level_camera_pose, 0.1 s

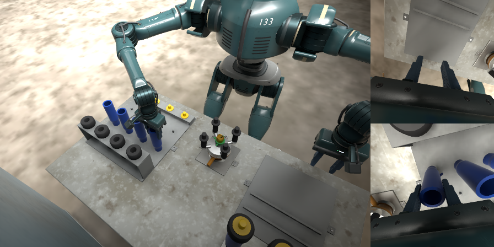R -160 696 528, 0 100 1, -83 -1 55, 43. L 376 587 309, -1 100 -1, -86 0 51, 40. Base. Camera 1537, -4 77 64, 100 5 0
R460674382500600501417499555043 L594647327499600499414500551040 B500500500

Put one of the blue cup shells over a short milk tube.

R461665381500600501418499557037
